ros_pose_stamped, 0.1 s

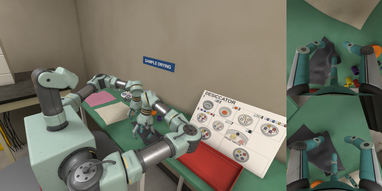R 411 -20 46, -13 2 -99, -41 91 7, 60, tips 0 -38 146, 33 19 147, -33 19 147. L 501 154 47, 8 11 -99, 62 77 14, 53, tips 0 34 146, 30 -17 147, -29 -17 147. Base. Camera -9 -499 616, 59 68 -44, 76 -65 3
right_pose: {position: {x: 0.4112, y: -0.0200, z: 0.0464}, orientation: {x: 0.212, y: -0.975, z: -0.024, w: 0.061}}
right_gripper: {position: 0.0603}
right_thumb: {thumb_x: 0.0000, thumb_y: -0.0379, thumb_z: 0.1464}
right_index: {index_x: 0.0331, index_y: 0.0190, index_z: 0.1466}
right_middle: {middle_x: -0.0331, middle_y: 0.0193, middle_z: 0.1469}
left_pose: {position: {x: 0.5007, y: 0.1538, z: 0.0470}, orientation: {x: 0.332, y: 0.941, z: 0.067, w: 0.019}}
left_gripper: {position: 0.0525}
left_thumb: {thumb_x: 0.0000, thumb_y: 0.0342, thumb_z: 0.1465}
left_index: {index_x: 0.0300, index_y: -0.0172, index_z: 0.1467}
left_middle: {middle_x: -0.0295, middle_y: -0.0171, middle_z: 0.1472}
base: {forward: 0.0000, left: 0.0000, turn_left: 0.000}

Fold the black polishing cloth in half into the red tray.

right_pose: {position: {x: 0.4102, y: -0.0169, z: 0.0441}, orientation: {x: 0.156, y: -0.985, z: -0.030, w: 0.070}}
right_gripper: {position: 0.0601}
right_thumb: {thumb_x: 0.0000, thumb_y: -0.0384, thumb_z: 0.1465}
right_index: {index_x: 0.0328, index_y: 0.0190, index_z: 0.1464}
right_middle: {middle_x: -0.0335, middle_y: 0.0192, middle_z: 0.1468}
left_pose: {position: {x: 0.5043, y: 0.1535, z: 0.0446}, orientation: {x: 0.259, y: 0.963, z: 0.077, w: 0.017}}
left_gripper: {position: 0.0522}
left_thumb: {thumb_x: 0.0000, thumb_y: 0.0340, thumb_z: 0.1464}
left_index: {index_x: 0.0299, index_y: -0.0172, index_z: 0.1466}
left_middle: {middle_x: -0.0295, middle_y: -0.0170, middle_z: 0.1471}
base: {forward: 0.0000, left: 0.0002, turn_left: 0.000}
